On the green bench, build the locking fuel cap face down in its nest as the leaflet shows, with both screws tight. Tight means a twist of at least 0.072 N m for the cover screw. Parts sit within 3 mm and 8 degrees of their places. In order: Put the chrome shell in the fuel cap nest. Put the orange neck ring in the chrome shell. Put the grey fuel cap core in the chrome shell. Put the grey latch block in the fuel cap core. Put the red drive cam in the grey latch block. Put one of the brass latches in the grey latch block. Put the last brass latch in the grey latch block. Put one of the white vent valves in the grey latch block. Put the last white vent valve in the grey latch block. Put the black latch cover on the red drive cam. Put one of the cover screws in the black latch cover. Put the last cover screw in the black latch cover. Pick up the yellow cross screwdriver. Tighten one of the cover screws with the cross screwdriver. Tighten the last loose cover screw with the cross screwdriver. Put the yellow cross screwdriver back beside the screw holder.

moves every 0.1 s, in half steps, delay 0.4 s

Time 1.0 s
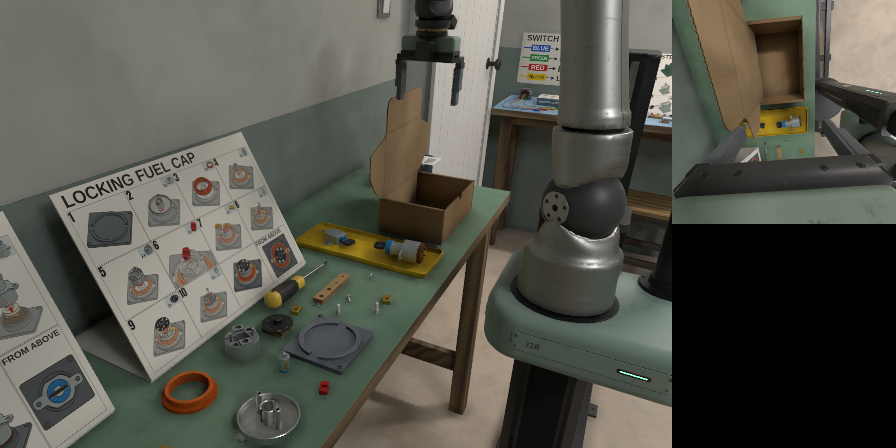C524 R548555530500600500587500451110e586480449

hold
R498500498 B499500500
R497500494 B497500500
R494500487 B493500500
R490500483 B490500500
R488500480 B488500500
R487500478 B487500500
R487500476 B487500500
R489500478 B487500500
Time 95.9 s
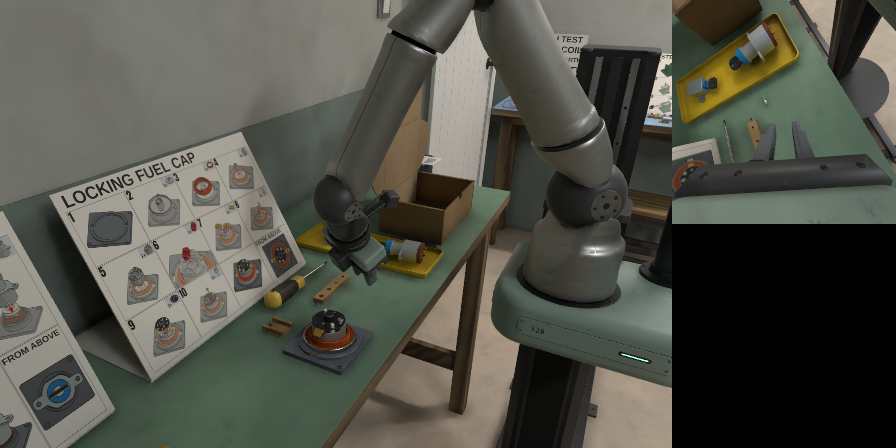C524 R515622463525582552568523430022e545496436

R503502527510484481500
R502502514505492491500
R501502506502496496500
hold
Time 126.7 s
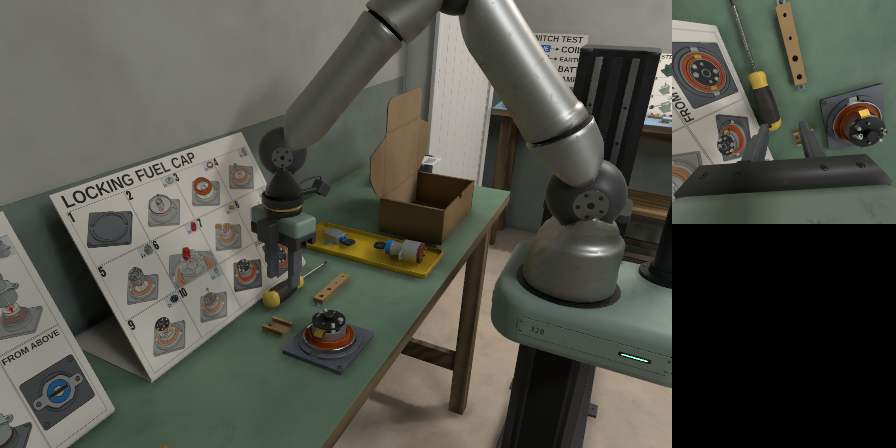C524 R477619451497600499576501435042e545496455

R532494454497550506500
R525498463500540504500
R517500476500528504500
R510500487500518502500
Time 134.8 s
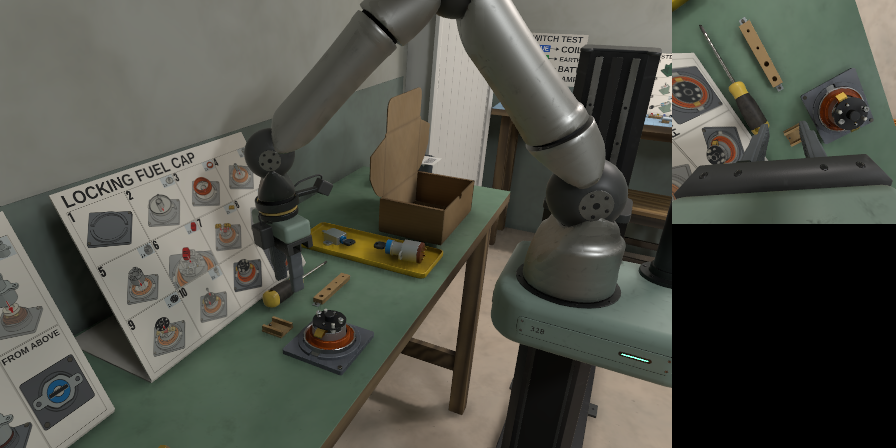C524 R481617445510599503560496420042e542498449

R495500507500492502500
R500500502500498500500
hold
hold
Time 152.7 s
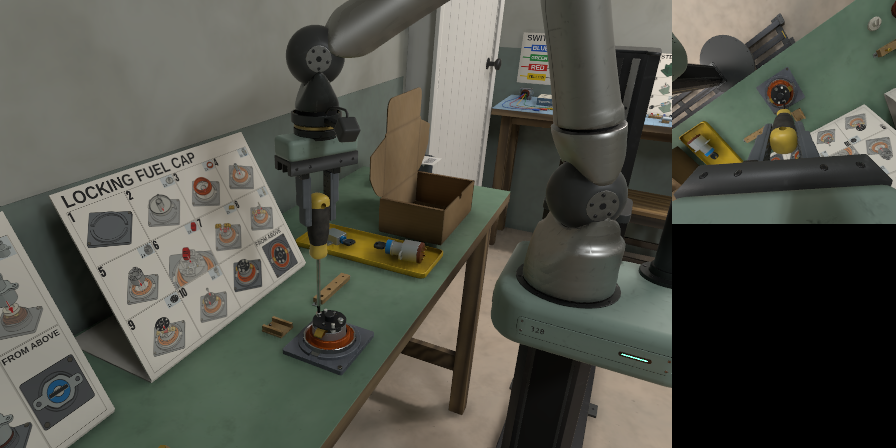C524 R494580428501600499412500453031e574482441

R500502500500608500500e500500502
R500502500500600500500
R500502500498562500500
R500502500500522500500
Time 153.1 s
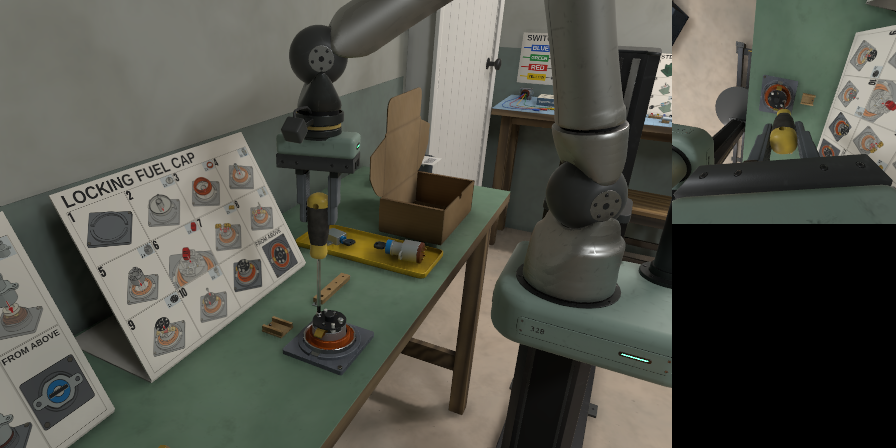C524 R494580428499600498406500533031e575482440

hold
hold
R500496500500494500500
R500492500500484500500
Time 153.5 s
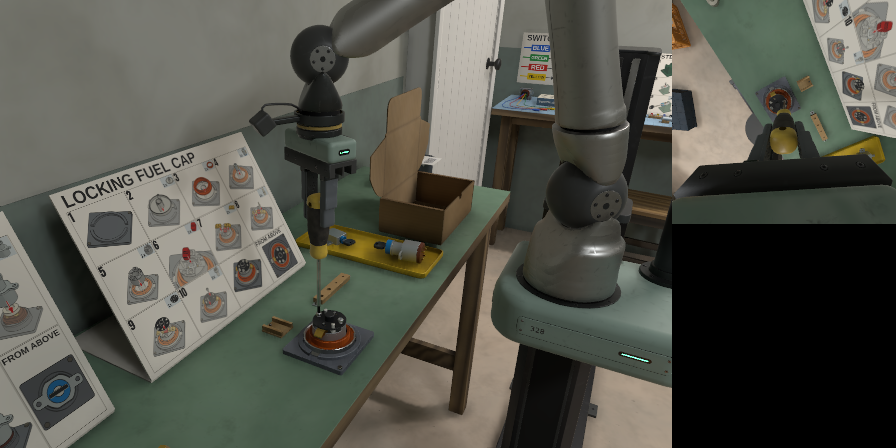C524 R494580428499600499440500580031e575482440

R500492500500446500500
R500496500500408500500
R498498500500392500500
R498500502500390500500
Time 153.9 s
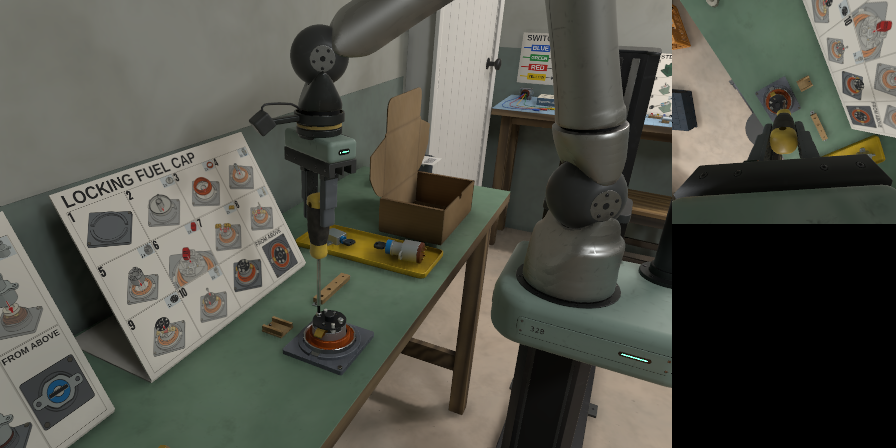C524 R494579428499600499438500578031e575481440

R498500500500388500500
R500500500500388500500
R500500500500388500500
R500500500500390500500
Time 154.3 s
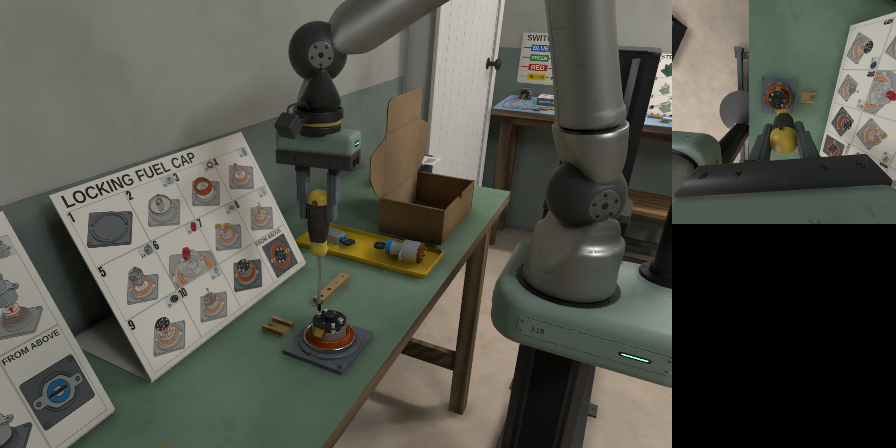C524 R494579428500600499402500522031e575482440

R498500500500390500500
R498500498500388500500
R500500498500388500500e495502511
R500498498500388500500
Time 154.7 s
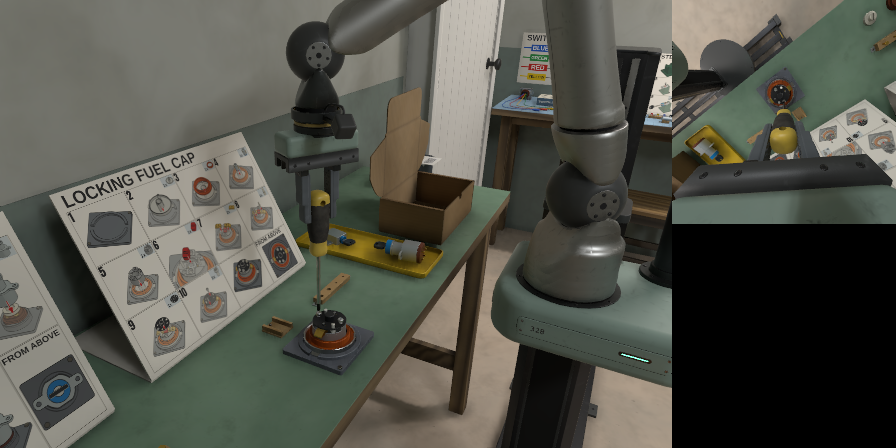C524 R494579428501600499419500441031e574482441

R500498500500390500500
R500500498500388500500
R500500500500388500500
R500500500500390500500
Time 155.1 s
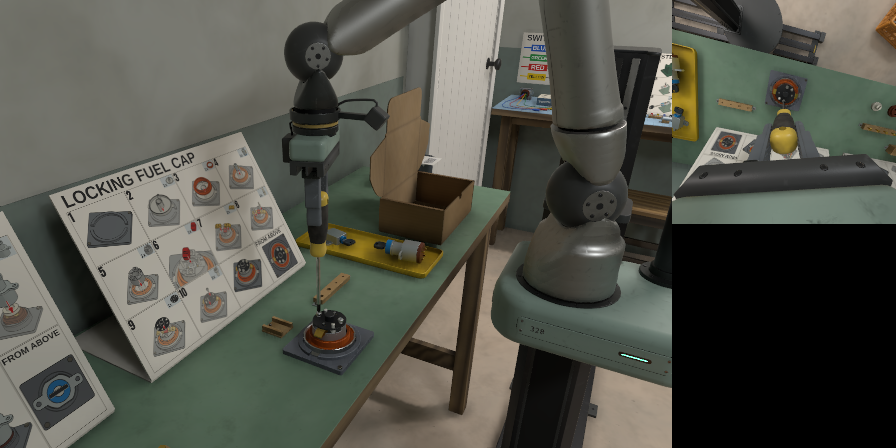C524 R494579427501600500491500400031e574482442

R500500498500388500500
R502500500500388500500
R502500500500388500500
R502498500500388502500
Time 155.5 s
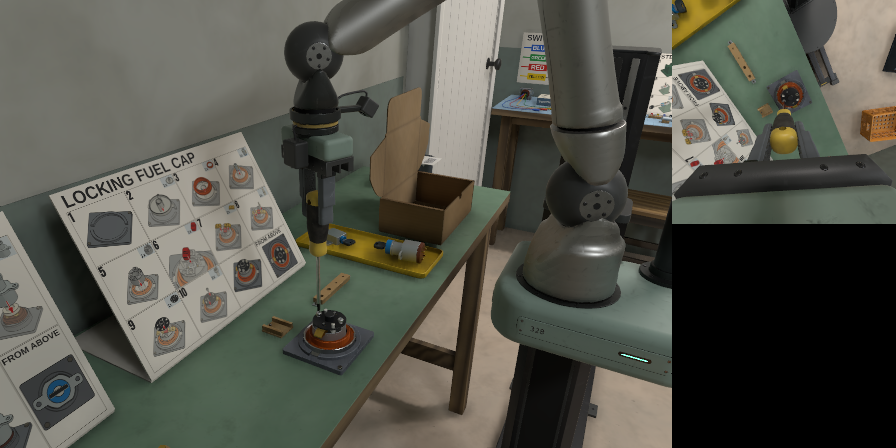C524 R494579427501600501569500427031e573482443

R502500500500388502500
R502500500500398500500
R500504500500436500500
R500510500500486500500e493502509
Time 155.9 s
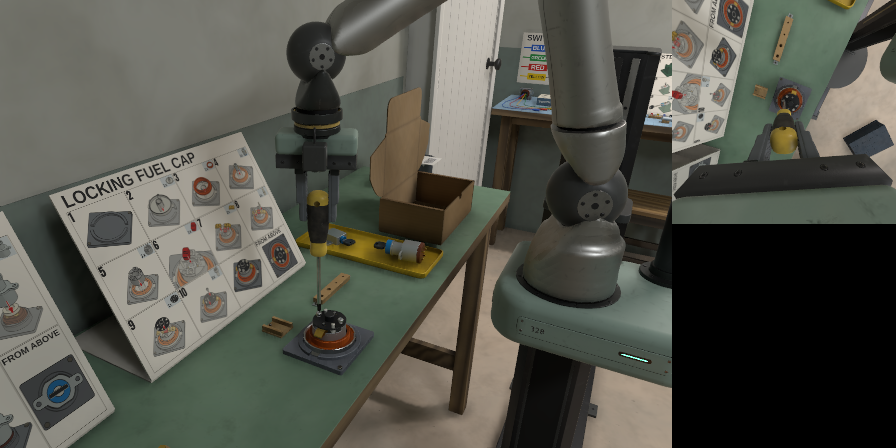C524 R494579427500600501600500504031e574482444

R500508500500544500500
R498504500500590500500
R498502498500610500500
R498502500500612500500
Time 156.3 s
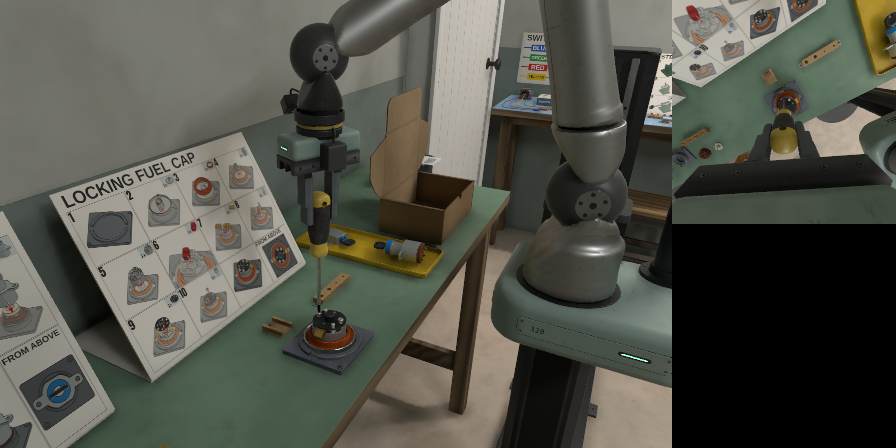C524 R494579427499600501581500559031e574482445

R498502500500612500500
R498502500500614500500
R500502500500614500500
R500502502500614500500
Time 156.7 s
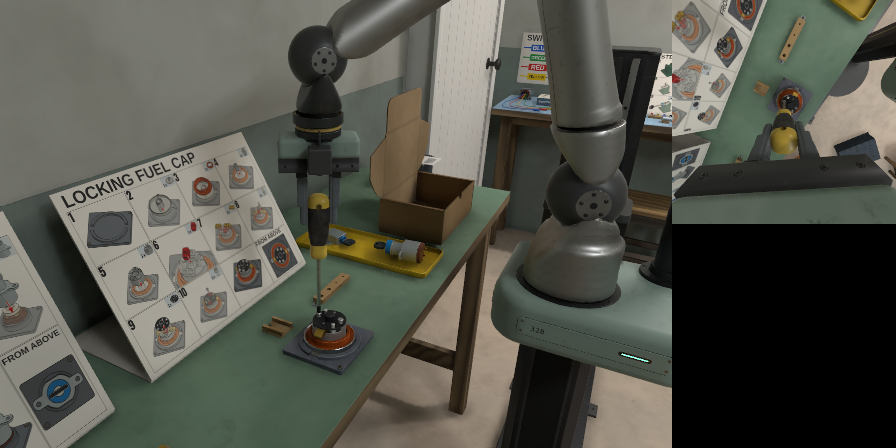C524 R494580427500600502600500498031e574482445

R500502502500612500500
R500502502500612500500
R500502500500612500500
R500502500500612500500
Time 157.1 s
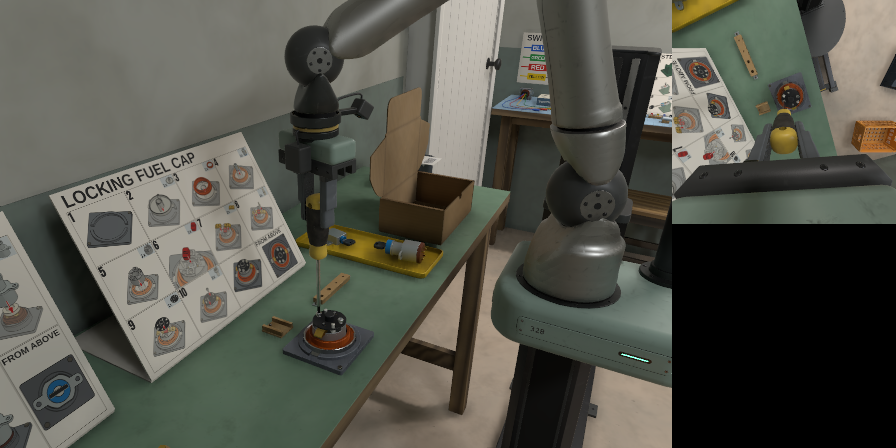C524 R494580427501600501563500423031e573482443

R500502502500612500500e500500502
R502502502500612500500
R502502502500612500500
R502502500500612500500
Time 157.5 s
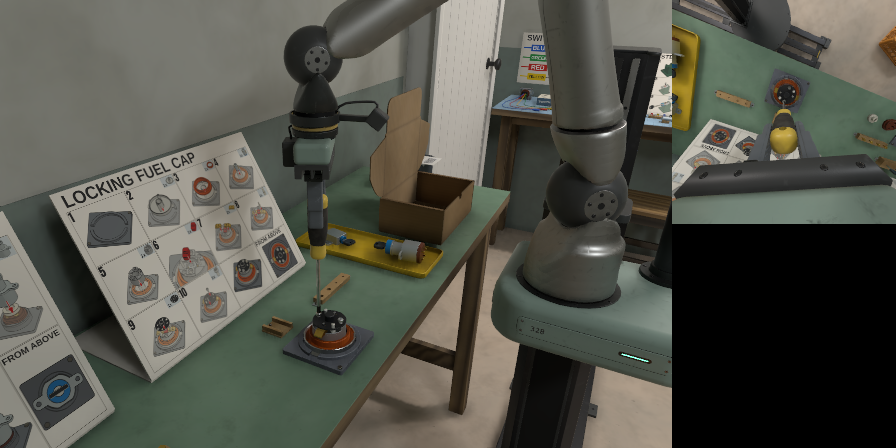C524 R494580427501600500494500400031e573482442

R502502500500614500500
R500502500500614500500
R500502498500612498500
R500502500500612498500
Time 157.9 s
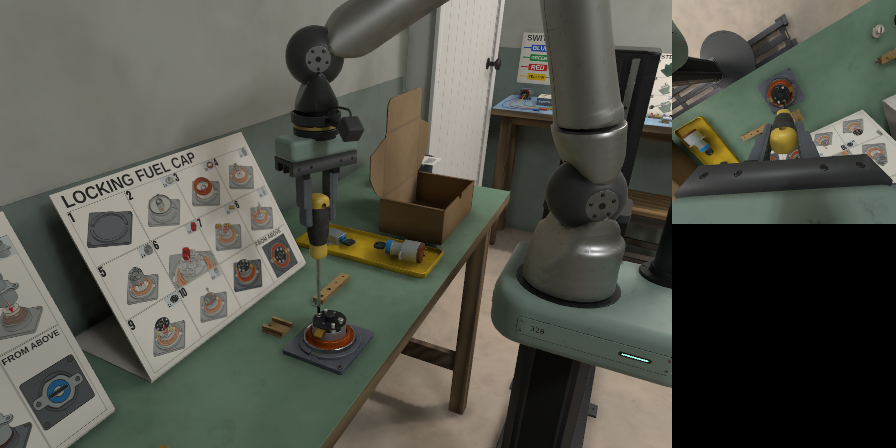C524 R494580428501600499415500448031e574482441

R502502500500612500500
R502502498500604500500
R500502498500564500500
R500502500500522500500
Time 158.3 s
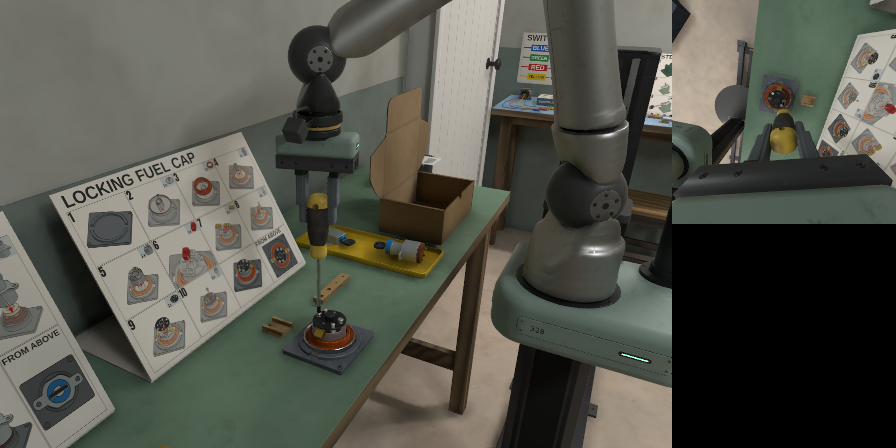C524 R494580428500600498402500521031e574482440

hold
hold
R500496500500496500500
R500492500500484500500
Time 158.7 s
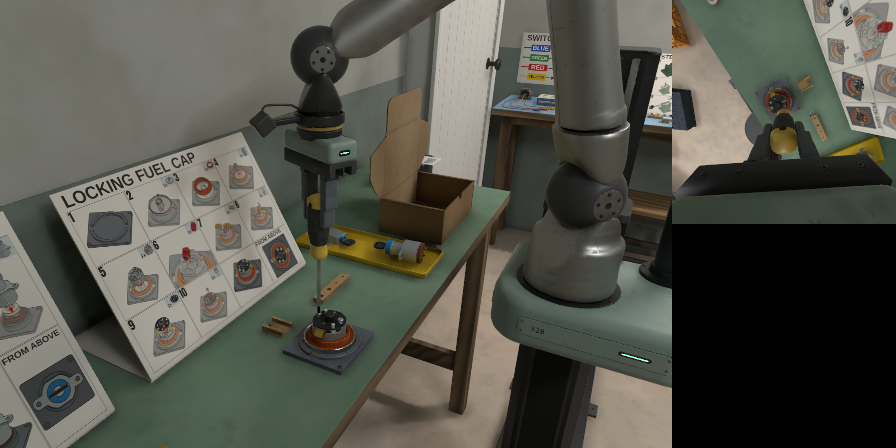C524 R494580427499600499440500580031e575481439

R500492500500446500500
R498496500500408500500
R498498500500392500500
R498500500500390500500e495502511
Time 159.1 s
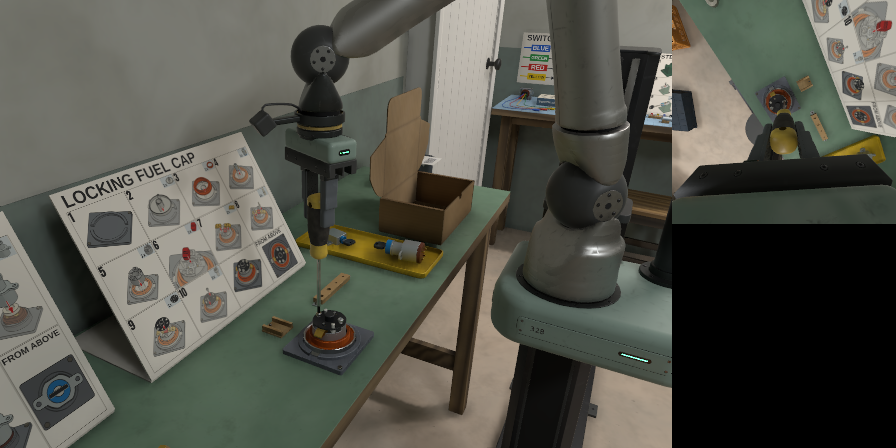C524 R494580428499600499438500579031e576481439

R498500500500388500500
R498500502500388500500
R500500498500388500500
R500500500500390500500
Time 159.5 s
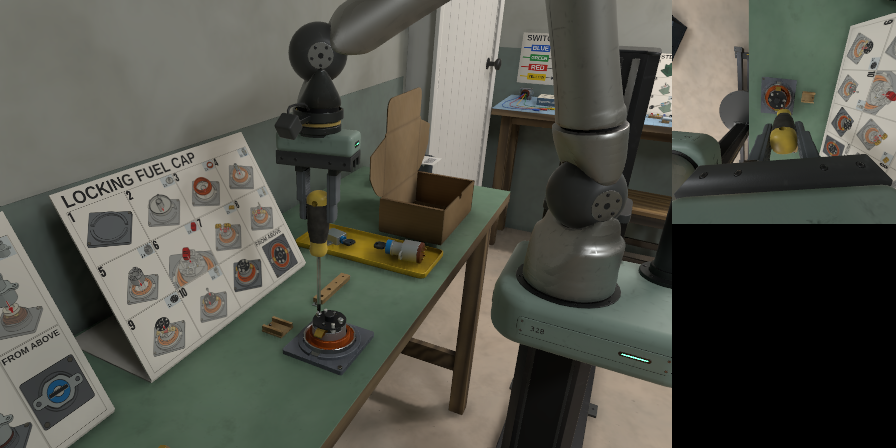C524 R494579427500600498402500522031e575481439

R500498500500390500500
R500498500500388500500
R500500498500388500500
R498500500500390500500
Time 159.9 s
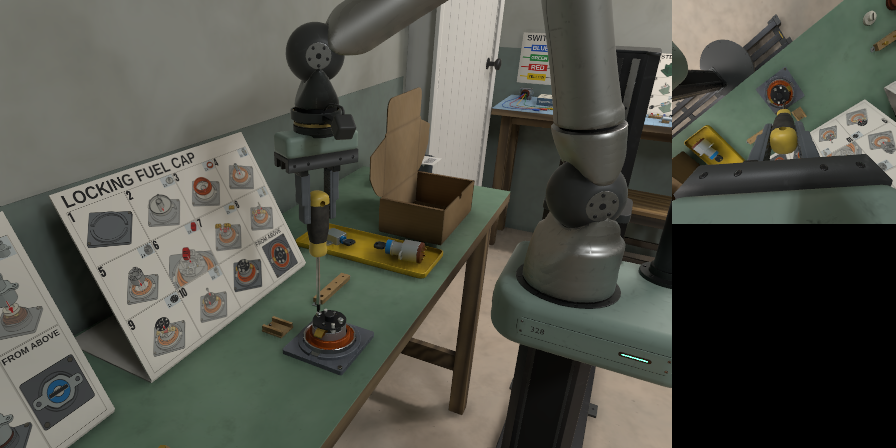C524 R494579428501600499413500450031e574482441

R498500500500390500500
R500500498500388500500
R502500498500388500500
R500500500502388500500
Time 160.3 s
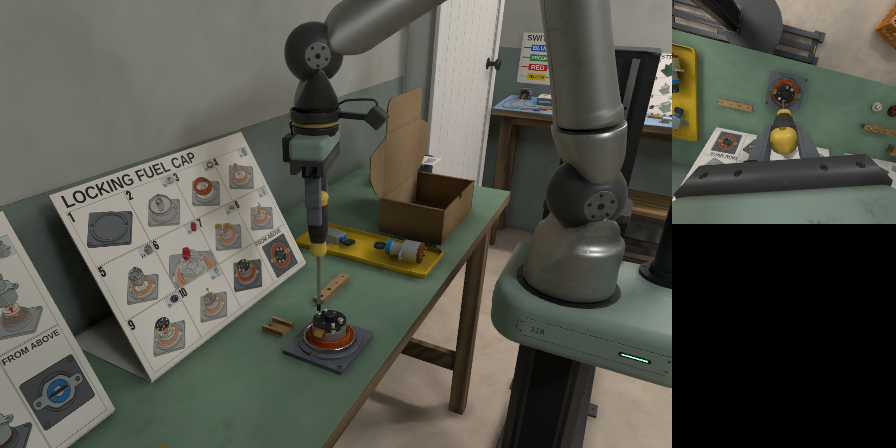C524 R494579427501600500491500400031e574482442

R500500498500388500500e501498510
R502500498500390500500
R502500502500390500500
R502498500500388500500
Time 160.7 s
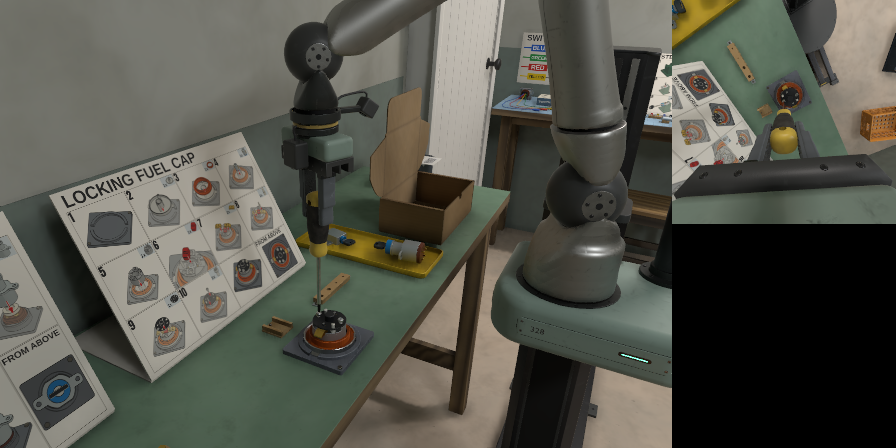C524 R494579427501600501561500420031e573482442

R500500500500388500500
R502500500500396500500
R502506500500436500500
R500510500500486500500
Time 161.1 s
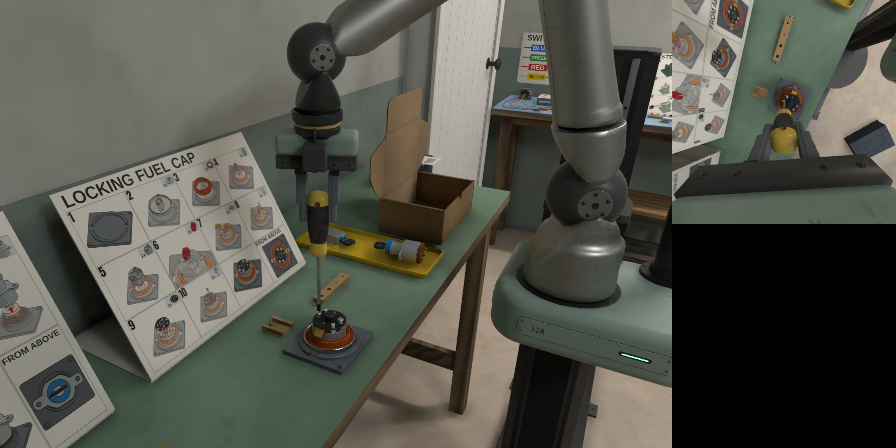C524 R494579427500600502600500503031e574482444

R498506500500540500500
R498502500500584500500
R500502500500602500500
R498502500500606500500
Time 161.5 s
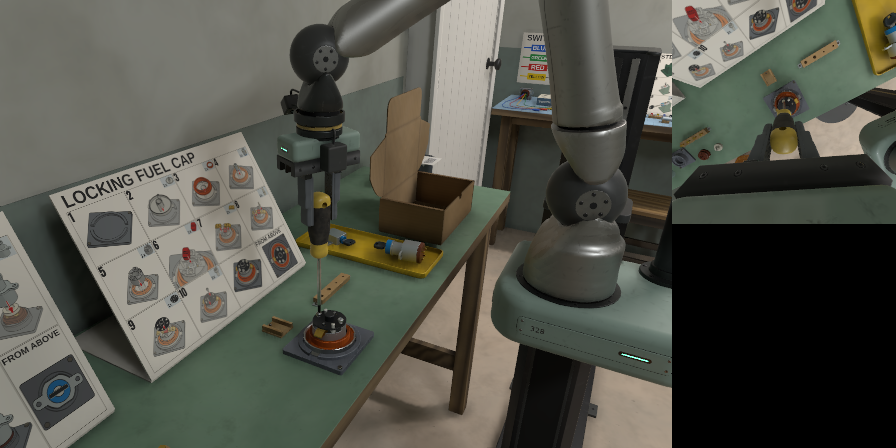C524 R494580427499600501581500559031e574482445

R498502500500606500500
R498502500500606500500e496502501
R500502500500606500500
R500502502500606500500
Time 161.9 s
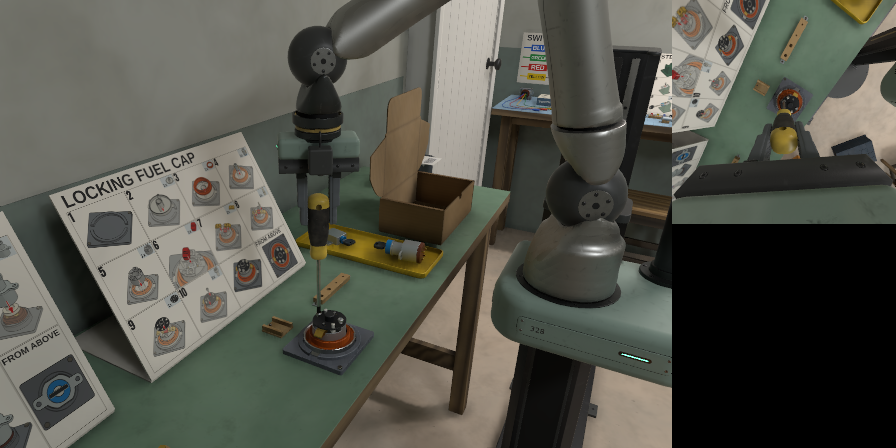C524 R494580427500600502599500512031e574482444

R500502500500606500500
R500502502500606500500
R500502502500606500500
R500502500500606500500
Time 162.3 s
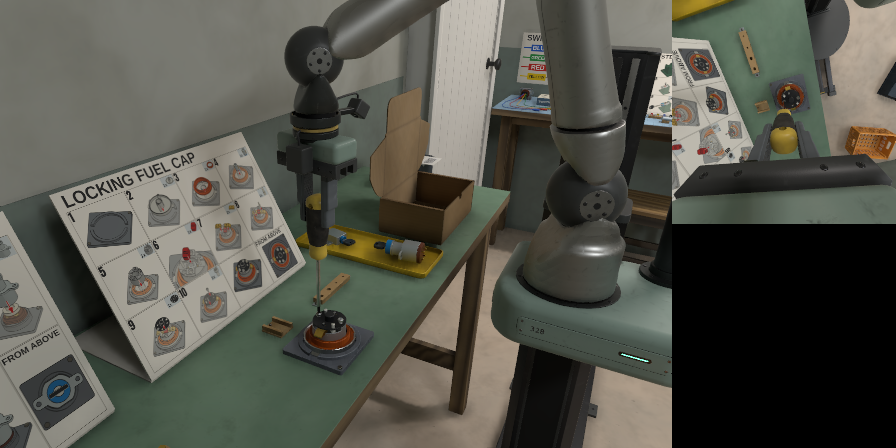C524 R494580427501600501570500429031e573482443

R500502500500606500500
R502502500500606500500
R502502502500606500500
R502502502500606500500
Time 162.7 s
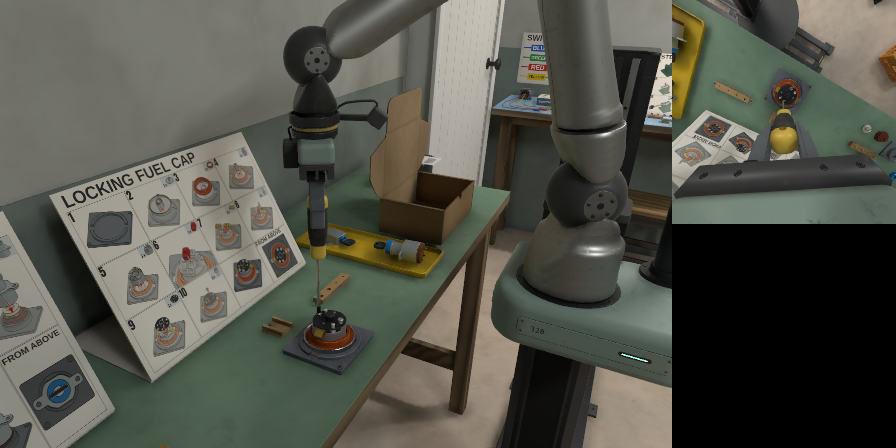C524 R493580427502600500497500400031e573482442

R500502500500606500500
R502502500500606500500
R502502500500606500500
R500502500500606500500e500500502
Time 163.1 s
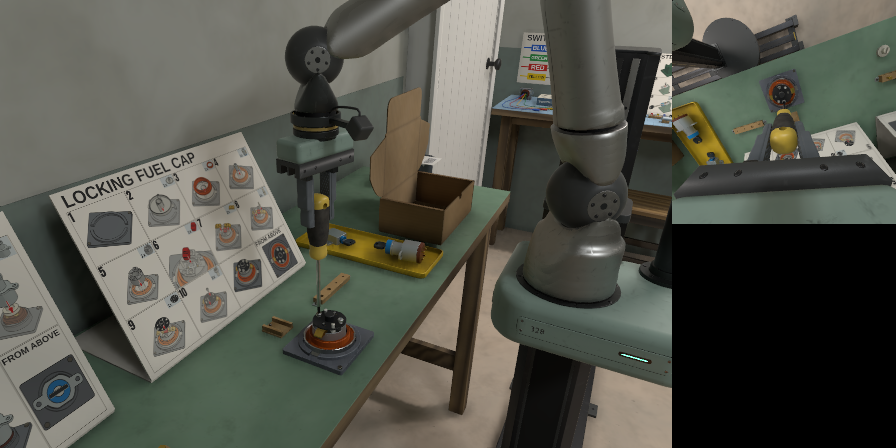C524 R494580428501600499432500426031e573482441

R500502500500606498500
R500502500500606500500
R502502498500606500500
R502502498500598500500
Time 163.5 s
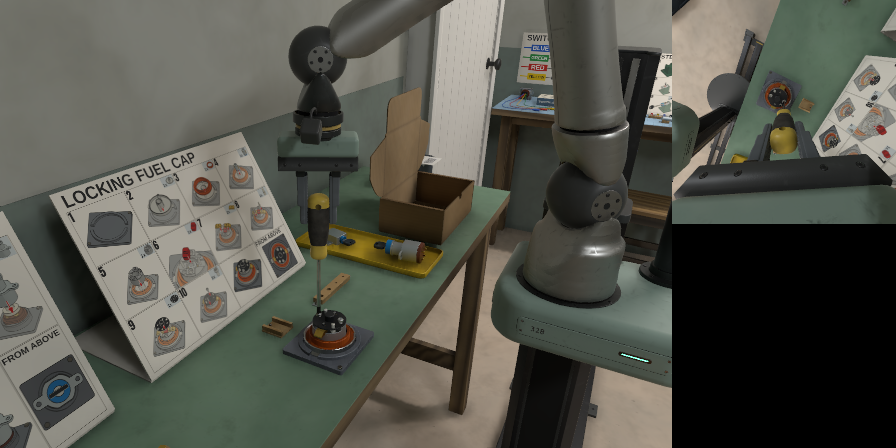C524 R494580428500600498400500508031e575482440

R500502500500560500500
R500502500500520500500
hold
hold
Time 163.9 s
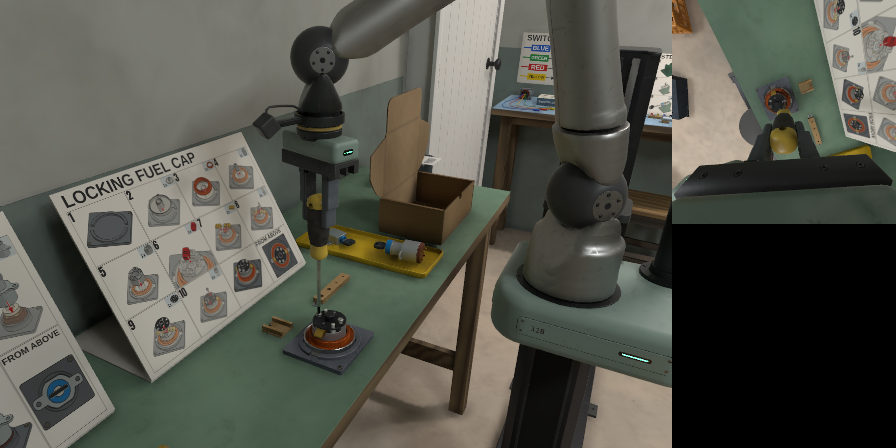C524 R494580428499600499430500571031e575482439

R500496500500496500500
R500492500500484500500
R500492500500446500500
R498496500500408500500
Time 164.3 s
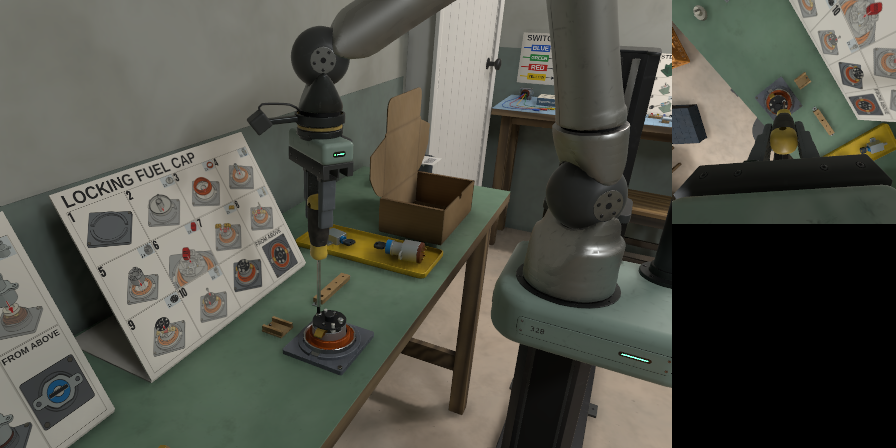C524 R494580428498600499452500587031e575481439

R498498500500392500500
R498500500500390500500
R498500500500388500500
R498500500500388500500
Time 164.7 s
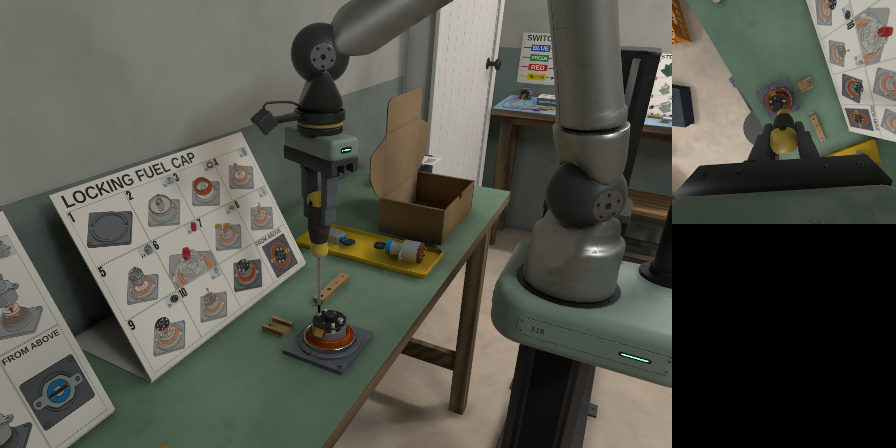C524 R494579428499600499429500570031e576481439

R500500500500388500500
R500500500500388500500
R500500500500390500500e495502511
R500500500500390500500
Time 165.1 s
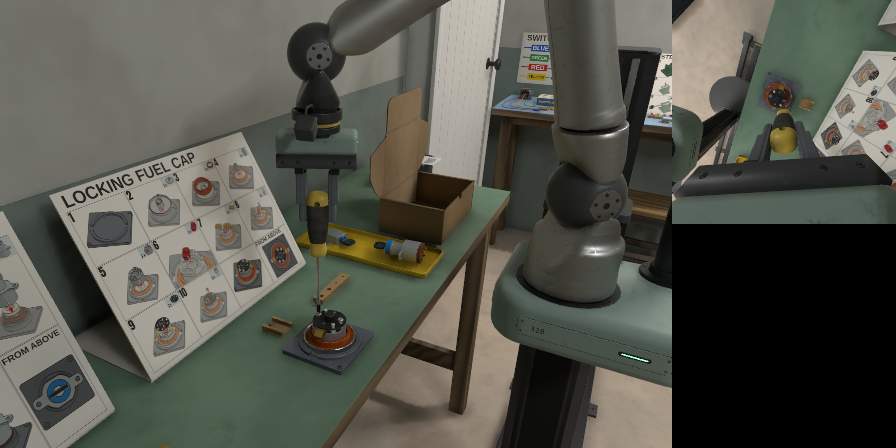C524 R494579427500600498400500504031e575482440

R500498500500388500500
R500498498500388500500
R498500500500388500500
R498500500500388500500
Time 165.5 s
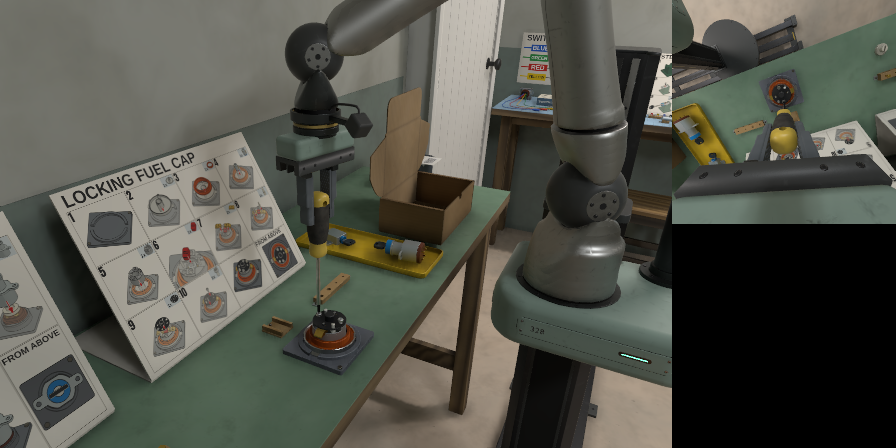C524 R494579427501600499431500428031e574482441

R500500498500390500500
R502500498500390500500
R500500500500388500500
R500500500500388500500
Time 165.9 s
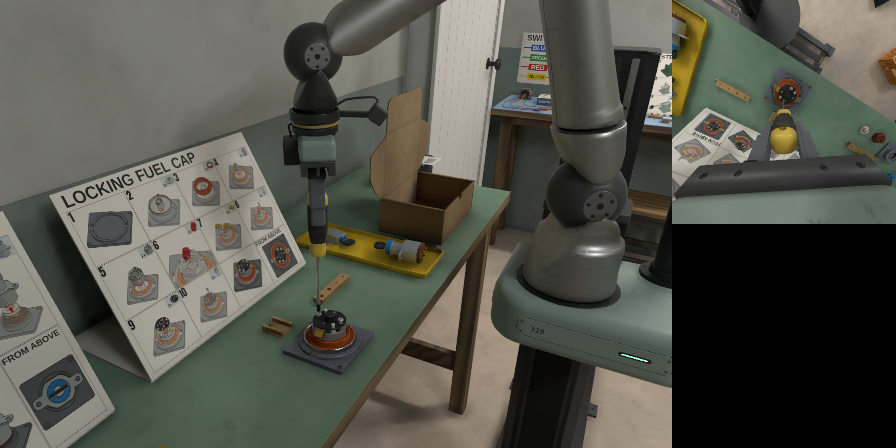C524 R493579427502600500520500402031e573482442

R502500500500388500500
R502498498500388502500
R502498500500390502500e505498511
R502500500500396500500
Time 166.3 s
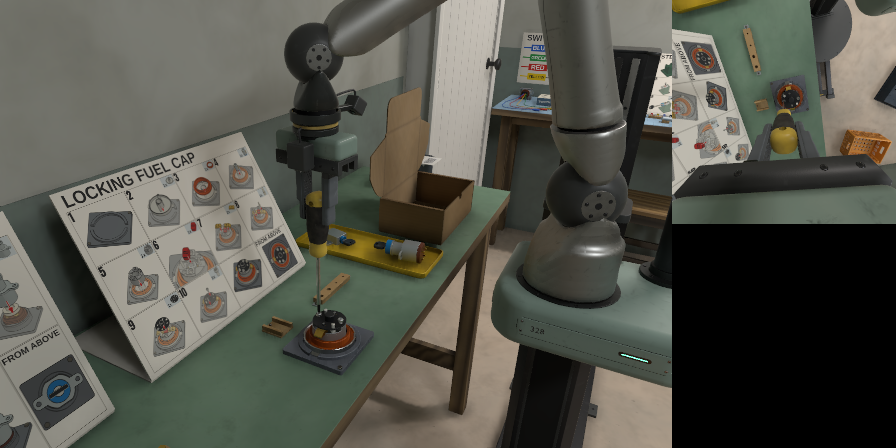C524 R494579427501600501587500450031e573482443

R500506502500436500500
R500510498500486500500
R500508500500544500500
R498502500500590500500
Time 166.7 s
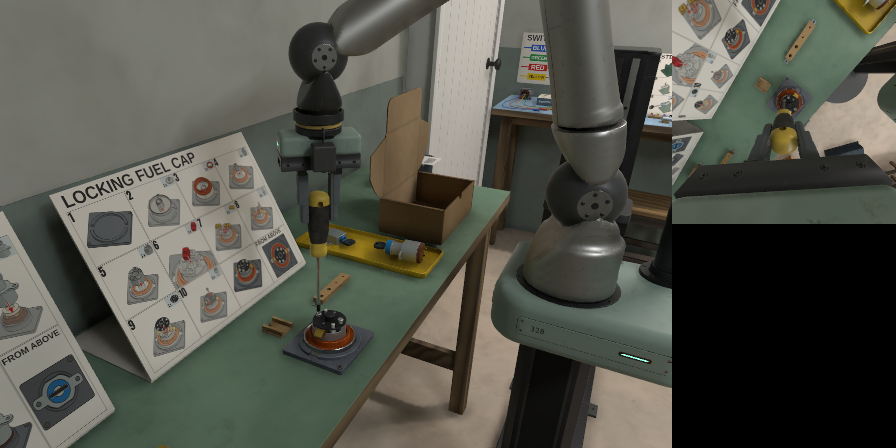C524 R494579427499600501595500531031e574482444

R498502500500610500500
R498502500500612500500
R498502500500612500500
R498502500500612500500
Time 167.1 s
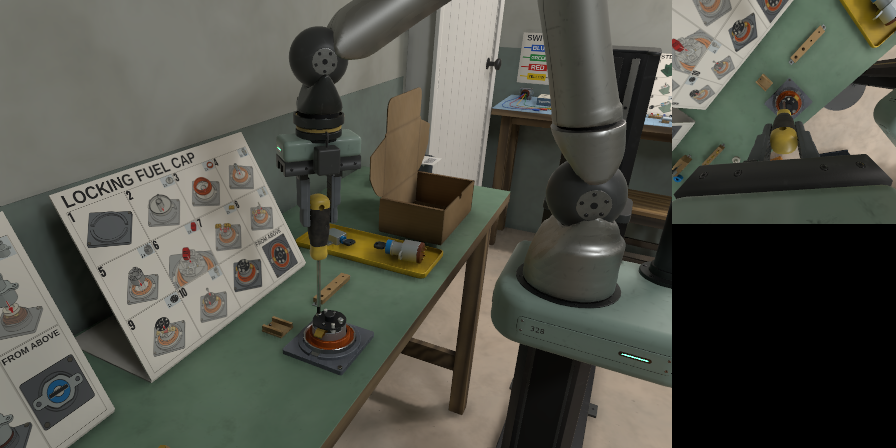C524 R494580427499600501597500526031e574482444

R500502500500612500500
R500502502500612500500
R500502502500612500500
R500502502500614500500
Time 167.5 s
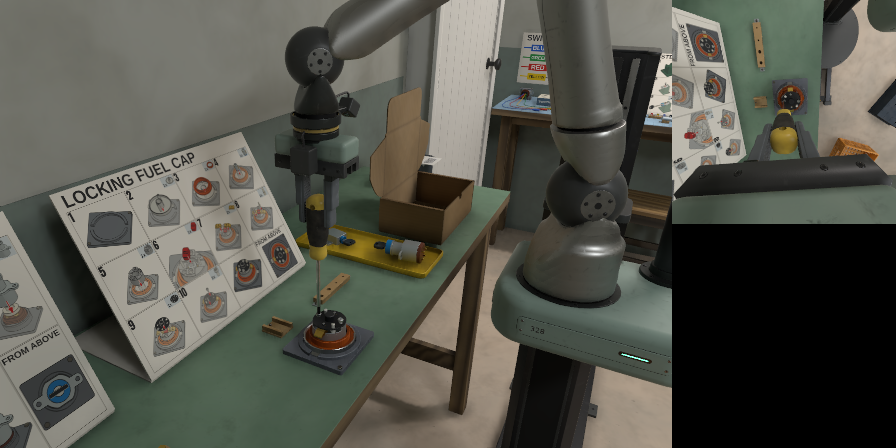C524 R494580427501600501583500444031e573482443

R500502500500614500500
R500502500500612500500e502500502
R502502500500612500500
R502502502500612500500
